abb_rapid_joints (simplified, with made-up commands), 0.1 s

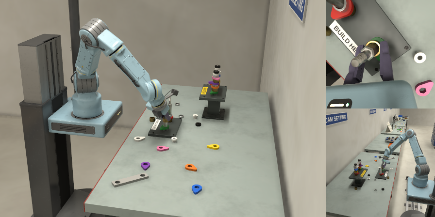R joints 64 41 44 116 6 38 68, 500 -145 80, 28 50 -82, 87 -49 0, 25. Torso joints 511. Base. Camera 790 -1773 783, -17 91 -37, 98 20 2
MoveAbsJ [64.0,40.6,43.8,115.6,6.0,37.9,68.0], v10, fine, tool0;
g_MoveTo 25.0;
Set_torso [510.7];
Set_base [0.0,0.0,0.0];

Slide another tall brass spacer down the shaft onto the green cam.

MoveAbsJ [63.4,42.6,42.9,116.1,6.3,35.2,67.9], v150, fine, tool0;
g_MoveTo 15.4;
